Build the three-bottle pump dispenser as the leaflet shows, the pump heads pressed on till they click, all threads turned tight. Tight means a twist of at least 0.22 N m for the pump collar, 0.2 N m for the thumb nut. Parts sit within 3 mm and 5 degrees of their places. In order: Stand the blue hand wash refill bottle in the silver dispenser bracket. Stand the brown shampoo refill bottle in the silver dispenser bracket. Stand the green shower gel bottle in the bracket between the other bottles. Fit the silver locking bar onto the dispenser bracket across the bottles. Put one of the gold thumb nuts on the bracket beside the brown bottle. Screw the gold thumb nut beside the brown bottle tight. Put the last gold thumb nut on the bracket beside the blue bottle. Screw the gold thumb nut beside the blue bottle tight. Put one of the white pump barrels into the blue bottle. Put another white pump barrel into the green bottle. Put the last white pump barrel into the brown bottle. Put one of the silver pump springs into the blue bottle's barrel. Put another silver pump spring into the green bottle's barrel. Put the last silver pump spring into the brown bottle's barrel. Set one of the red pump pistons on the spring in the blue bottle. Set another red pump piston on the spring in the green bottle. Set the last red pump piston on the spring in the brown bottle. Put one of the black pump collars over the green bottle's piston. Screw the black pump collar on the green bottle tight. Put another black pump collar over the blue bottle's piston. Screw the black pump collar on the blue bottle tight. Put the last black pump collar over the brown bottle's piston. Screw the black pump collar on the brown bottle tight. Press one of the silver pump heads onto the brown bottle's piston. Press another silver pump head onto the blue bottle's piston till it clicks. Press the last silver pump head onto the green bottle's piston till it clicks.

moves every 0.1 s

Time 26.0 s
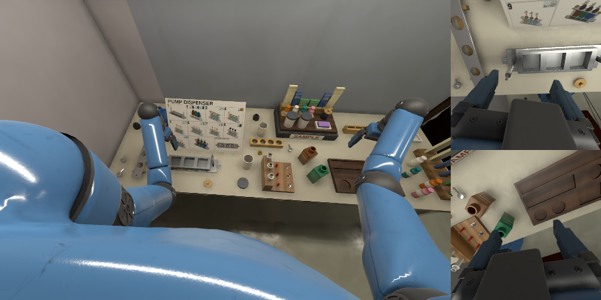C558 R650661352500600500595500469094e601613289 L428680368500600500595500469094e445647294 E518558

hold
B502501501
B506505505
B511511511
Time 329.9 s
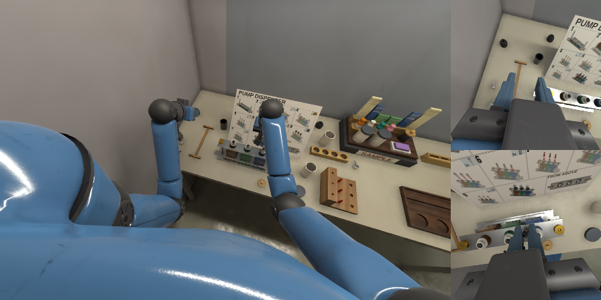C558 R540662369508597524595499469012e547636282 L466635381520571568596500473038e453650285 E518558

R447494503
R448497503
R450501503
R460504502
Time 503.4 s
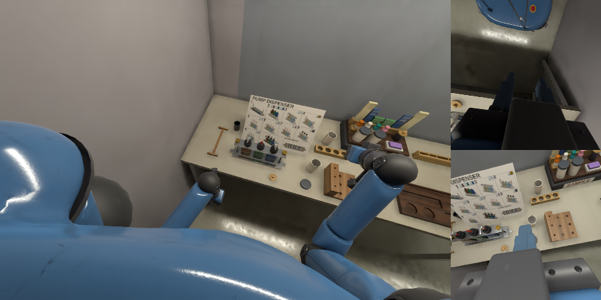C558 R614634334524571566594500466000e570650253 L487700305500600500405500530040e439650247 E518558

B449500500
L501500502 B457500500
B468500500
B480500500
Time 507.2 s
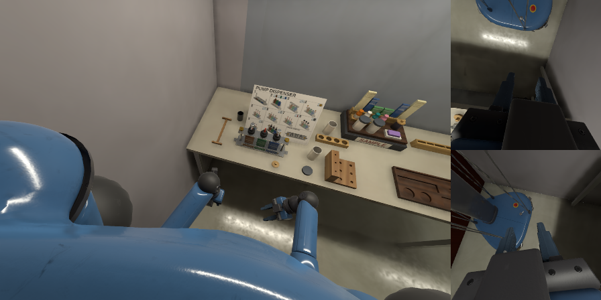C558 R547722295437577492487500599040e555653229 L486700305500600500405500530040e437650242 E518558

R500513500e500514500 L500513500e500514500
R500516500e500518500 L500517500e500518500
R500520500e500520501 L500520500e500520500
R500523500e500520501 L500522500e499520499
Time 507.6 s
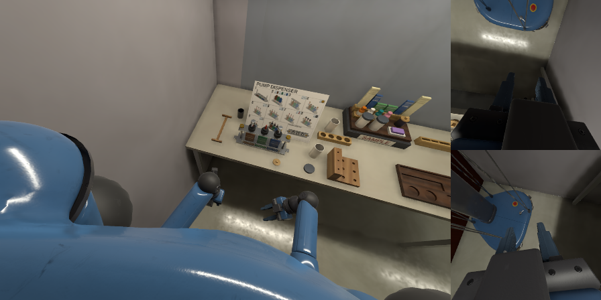C558 R547722295436577492487500599040e555653229 L486700305500600500405500530040e437650242 E518558

R500525500e501520502 L500525500e499520499
R500523500e501520501 L500523499e499520499
R500521500e500520501 L500521499e500520500
R500519500e500520500 L500520500e500520500
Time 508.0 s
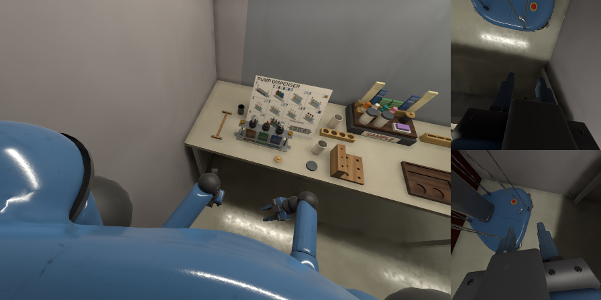C558 R547724295436577492487500599040e555653229 L486702305500600500405500530040e437650242 E518558

R500519500e500520500 L500519500e500520500
R500520500e500520500 L500519500e500520500
R500520500e500520500 L500520500e500520500
R500519500e500520500 L500519500e500520500
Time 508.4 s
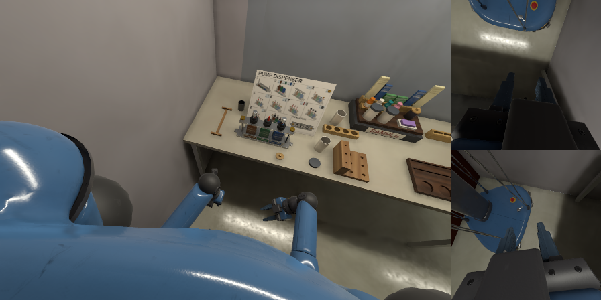C558 R547724295436577492488500599040e555653229 L486702305500600500405500530040e437650242 E518558

R500519500e500520500 L500519500e500520500
R500519499e500520500 L500519500e500520500
R500519499e500520500 L500519500e500520500
R500519500e500520500 L500519500e500520500
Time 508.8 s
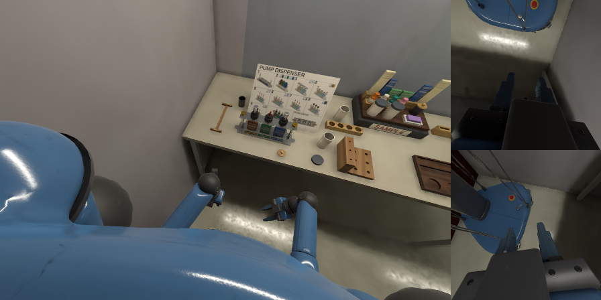C558 R547723295436577492487500599040e555653229 L486702305500600500405500530040e437650242 E518558

R500520500e500520501 L500520500e500520500
R500520500e500520500 L500520500e500520500
R500519500e500520500 L500520500e500520500
R500519500e500520500 L500519500e500520500
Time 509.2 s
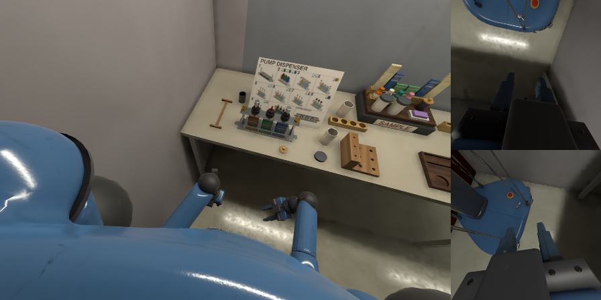C558 R547723295436577492487500599040e555653229 L486702305500600500405500530040e437650242 E518558

R500519500e500520500 L500519500e500520500
R500519500e500520500 L500519500e500520500
R500521500e500520501 L500520500e500520500
R500521500e500520501 L500520500e500520500
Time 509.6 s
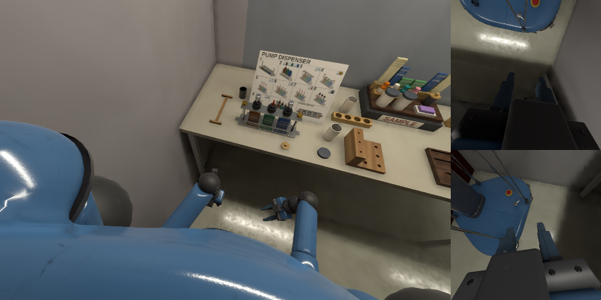C558 R547724295436577492487500599040e555653229 L486702305500600500405500530040e437650242 E518558

R500519500e500520500 L500520500e500520500
R500518500e500520500 L500519500e500520500
R500520500e500520500 L500520500e500520500
R500520500e500520500 L500519500e500520500
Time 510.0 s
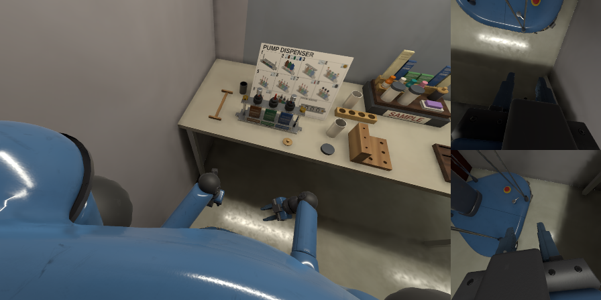C558 R547724295436577492488500599040e555653229 L486702305500600500405500530040e437650242 E518558

R500519500e500520500 L500518500e500520500
R500519500e500520500 L500519500e500520500
R500520500e500520500 L500521500e500520500
R500520500e500520500 L500521500e500520500
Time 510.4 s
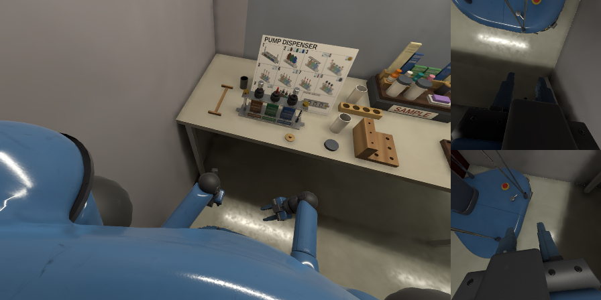C558 R547723295436577492488500599040e555653229 L486702305500600500405500530040e437650242 E518558

R500520500e500520500 L500520500e500520500
R500519500e500520500 L500519500e500520500
R500520500e500520500 L500519500e500520500
R500520499e500520500 L500520500e500520500
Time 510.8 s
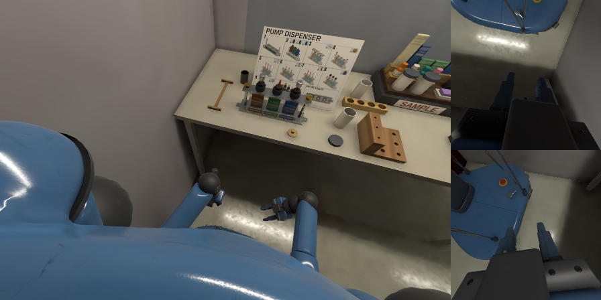C558 R547723295436577492488500599040e555653229 L487702305500600500405500530040e437650242 E518558

R500519500e500520500 L500519500e500520500
R500519500e500520500 L500519500e500520500
R500520500e500520500 L500520500e500520499
R500520500e500520500 L500520500e500520499
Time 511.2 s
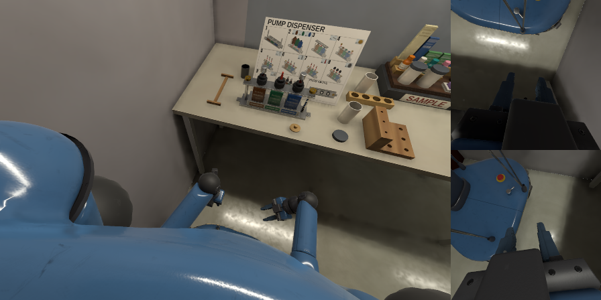C558 R547723295436577492487500599040e555653229 L487702305500600500405500530040e437650242 E518558

R500519500e500520500 L500519499e500520500
R500516500e500520499 L500516500e500520500
R500513500e499519498 L499512500e500519500
R500509500e500513499 L500509500e500513500
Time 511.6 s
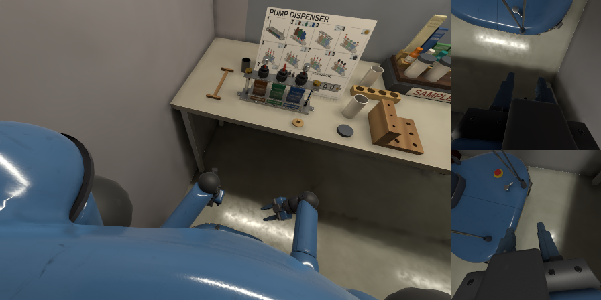C558 R547722295437577492488500599040e555653229 L486700305500600500405500530040e437650242 E518558

R500506500e500507500 L500507500e500507500
hold
hold
R492512497500502500500
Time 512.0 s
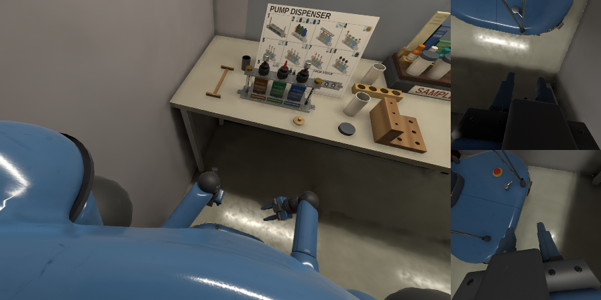C558 R547722295436577492488500599040e555653229 L486700305500600500405500530040e437650242 E518558

R484525494500503500500
R479532492500504500500
R477535492500505499500
R475536490500505499500
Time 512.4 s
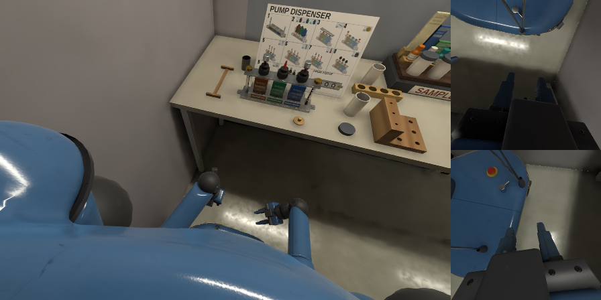C558 R538735292436577496493500600040e554653226 L486700305500600500405500530040e437650242 E518558

R475534489500504499500
R473530487500504499500
R470527485
R467522482501502500500
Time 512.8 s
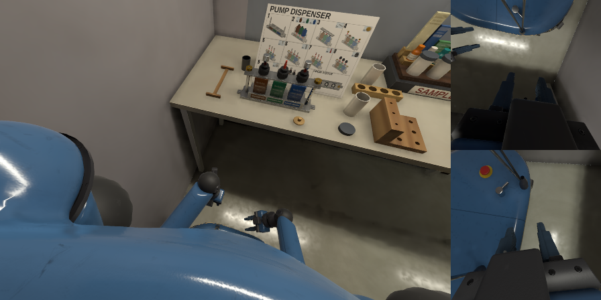C558 R526749286437578498498501600040e555653225 L486700305500600500405500530040e437650242 E518558

R466517480
R467513479
R469511480
R472508483
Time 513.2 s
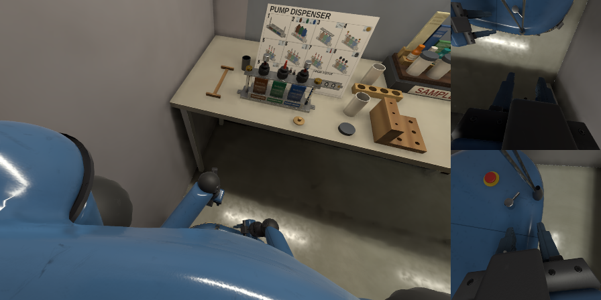C558 R511755277437578500500500600040e556653222 L486700305500600500405500530040e437650242 E518558

R475506485
R479505487
R482505488
R485504491
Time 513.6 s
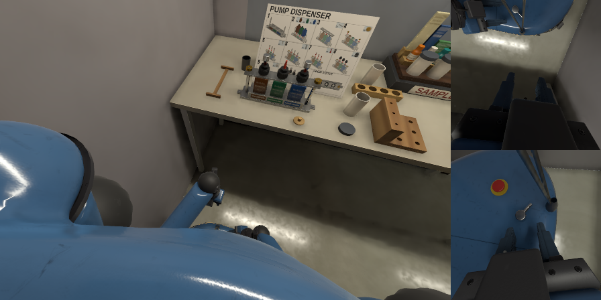C558 R502758271437578500500500600040e558653222 L486700305500600500405500530040e437650242 E518558

R488503493
R493501496
hold
hold
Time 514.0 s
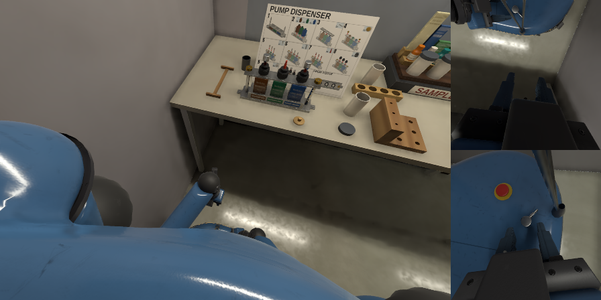C558 R499759269437578500500500600040e558653222 L486700305500600500405500530040e437650242 E518558

hold
R494507501
R488513501499500500500
R487514500
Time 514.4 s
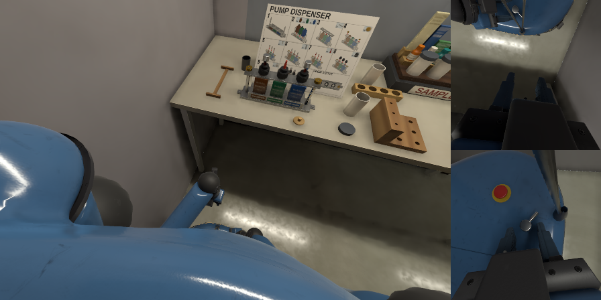C558 R495763270437578499500501600040e556653227 L486700305500600500405500530040e437650242 E518558

R490513500
R492511500
R493508500
R496505500
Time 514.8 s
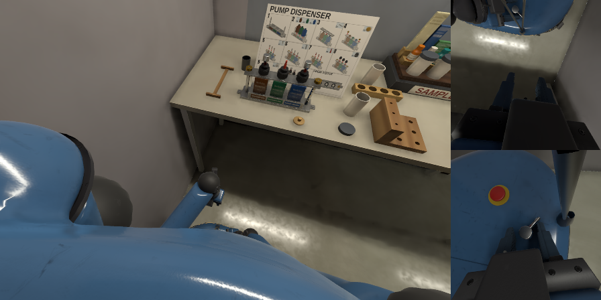C558 R492767269437578499500501600040e551653235 L486700305500600500405500530040e437650242 E518558

R498502500
R499501500
hold
hold
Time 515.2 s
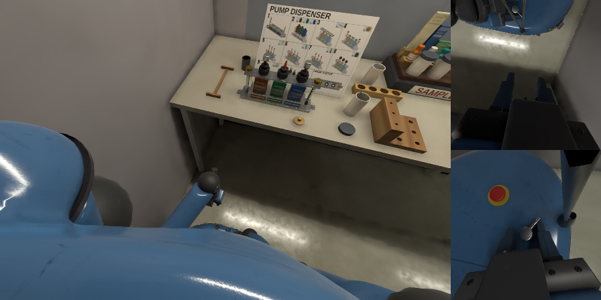C558 R491768269437578499500501600040e550653237 L486700305500600500405500530040e437650242 E518558

R500499500500500500474
hold
R500500500
hold
